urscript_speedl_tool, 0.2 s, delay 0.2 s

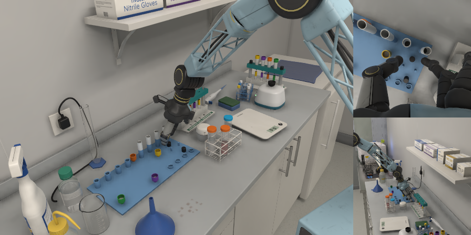R -66 633 967, -32 94 13, 37 0 93, 46, tips 0 -36 176, 30 124 157, 0 34 178, -30 124 157. Base. Camera 1592, -3 50 87, 100 5 0

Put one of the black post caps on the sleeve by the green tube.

speedl(in_tool([-0.006, 0.004, 0.017, 0.00, 0.00, 0.00]), a=5)
rq_move(201)
set_thumb([0.000, 0.012, 0.000])
set_index([0.000, 0.000, 0.000])
set_middle([0.000, -0.013, 0.000])
set_ring([0.000, 0.000, 0.000])
set_base([0.000, 0.000, 0.00])
